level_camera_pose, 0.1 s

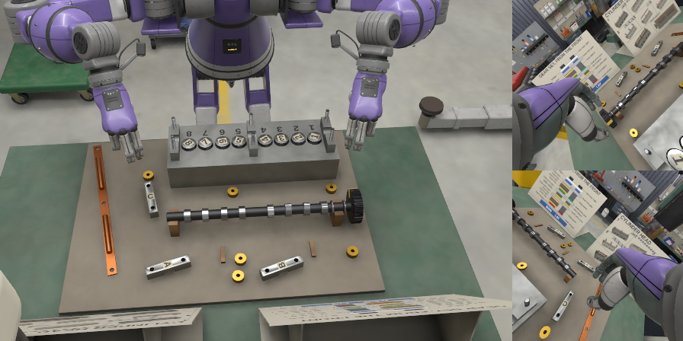R -251 785 739, 0 100 0, 34 0 -94, 38, tips 15 20 124, 24 74 125, 6 74 125, -10 40 66. L 217 785 779, 0 100 0, 16 0 99, 46, tips 15 -16 124, 24 -77 125, 6 -77 125, -10 -40 66. Base. Camera 1001, 1 76 65, 100 -1 0
R437696435500600500534500406038t500500500i500500500m500500500r500500500 L554696445500600500516500599046t500500500i500500500m500500500r500500500 B500500500

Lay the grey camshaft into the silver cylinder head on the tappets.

R440698434500600499532499405036t500502500m500498500r499501500 L553699443500600499514501599043t500497500i500503500m500503500
